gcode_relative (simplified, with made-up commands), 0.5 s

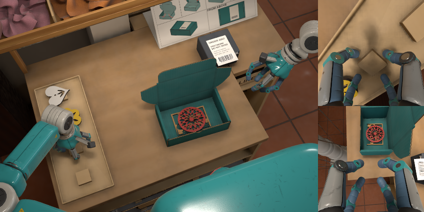R 389 -218 193, 1 57 -82, 67 -62 -42, 40, tips 0 -27 124, 26 0 123, 0 27 123, -26 0 123. L 453 374 26, 0 0 -100, -100 -1 0, 62, tips 0 38 123, 38 0 123, 0 -38 123, -37 0 123. Base. Camera -56 225 1168, 43 -13 -89, -33 -94 -2

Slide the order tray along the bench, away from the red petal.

T1 G91 G1 X0.0 Y0.0 Z0.0 A0.0 B0.0 C0.0 S40.7
T2 G91 G1 X-0.3 Y-0.2 Z-7.0 A0.0 B0.0 C0.0 S62.4
